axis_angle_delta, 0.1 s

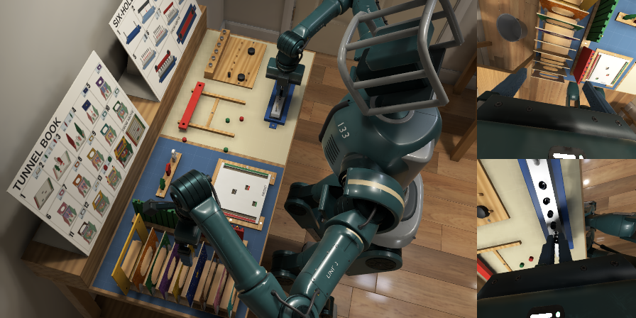R 305 -267 877, 0 1 -100, -100 1 0, 9. L 384 372 1084, -1 0 -100, 0 -100 0, 110. Base. Camera 223 770 2067, 11 -53 -84, -97 -26 4

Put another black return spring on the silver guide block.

right position: 0.1 -0.1 -0.5; gripper: 0.0
left position: 0.0 0.0 0.0
base: 0.0 0.0 0.0
